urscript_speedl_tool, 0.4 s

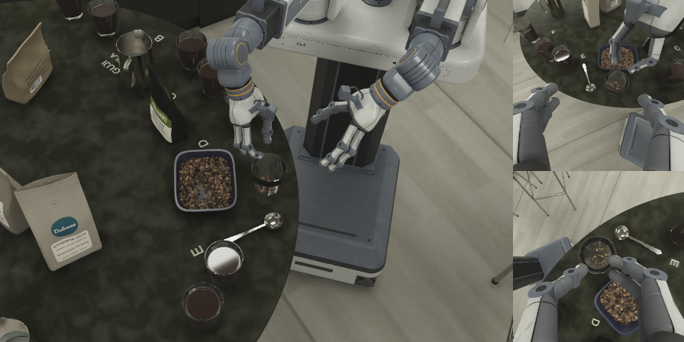R 56 1147 893, 31 93 -21, -56 0 -83, 29, tips 0 -24 145, 12 23 147, -12 22 147. L 183 1065 846, -66 73 -16, -12 11 99, 116, tips 0 67 146, 12 -66 147, -12 -66 147. Camera 1297, 3 81 58, 100 -4 0

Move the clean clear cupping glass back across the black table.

speedl(in_tool([-0.023, 0.000, 0.060, 0.00, 0.00, 0.00]), a=5) # right
rq_move(42) # right
set_thumb([0.000, -0.085, 0.001]) # right
set_index([0.000, 0.084, 0.001]) # right
set_middle([0.000, 0.084, 0.001]) # right
speedl(in_tool([0.000, 0.000, 0.000, 0.00, 0.00, 0.00]), a=5) # left
rq_move(20) # left
set_thumb([0.000, 0.000, 0.000]) # left
set_index([0.000, 0.000, 0.000]) # left
set_middle([0.000, 0.000, 0.000]) # left
